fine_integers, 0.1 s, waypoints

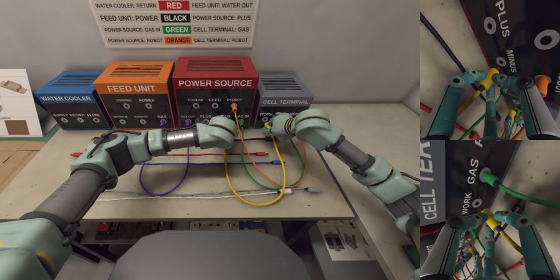R 641 -242 69, 74 14 -65, -67 16 -73, 16, tips 0 -14 145, 15 8 146, -15 9 146. L 641 -62 59, 77 -13 -62, 63 17 76, 15, tips 0 12 144, 16 -7 146, -15 -7 146. Base. Head 0 45. Camera 108 -2 528, 71 0 -71, 0 -100 0
64075,-24169,6870,-15792,17383,-5605,1627,0,-1370,14497,1540,815,14605,-1499,861,14573,64073,-6236,5863,15457,17143,5966,1469,0,1218,14405,1606,-666,14611,-1489,-704,14577,0,0,0,-11,7796

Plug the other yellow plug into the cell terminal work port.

64090,-23974,6893,-15785,17389,-5605,141,0,-1191,14398,-557,416,13509,478,445,13608,64100,-6039,5805,15455,17151,5965,89,0,491,14040,-62,59,13767,89,58,13752,2,-38,1,-11,7751
